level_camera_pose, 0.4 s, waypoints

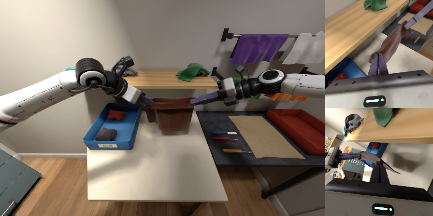R 143 284 408, -78 53 33, 62 72 31, 3. L -56 283 406, 48 70 52, 74 0 -68, 4. Base. Head 0 38. Camera 576, 0 61 79, 100 0 0
R536571352422553533562572531003 L486571352548570552574500432004 B500500500 E500500

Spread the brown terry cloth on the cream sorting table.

R536574352422554532562572532001 L486573352548570552573500432003
